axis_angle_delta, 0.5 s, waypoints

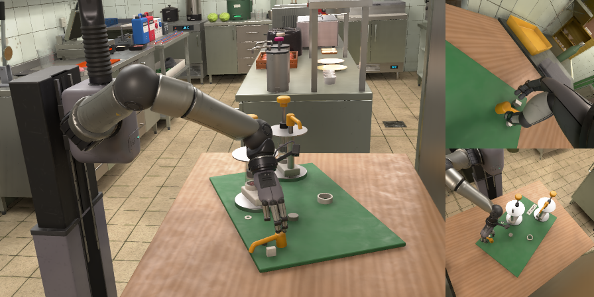R 538 -260 71, 11 6 -99, 21 -98 -3, 36, tips 13 16 104, 20 64 105, 6 64 105, -8 34 55. Base. Camera 598 -1201 583, -17 93 -34, 98 17 -5

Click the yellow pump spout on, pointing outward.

position: 0.3 0.2 -3.4; gripper: 2.5; thumb: 0.0 0.7 -0.1; index: 0.0 -0.7 0.0; middle: 0.0 -0.6 0.0; ring: 0.0 0.0 0.1
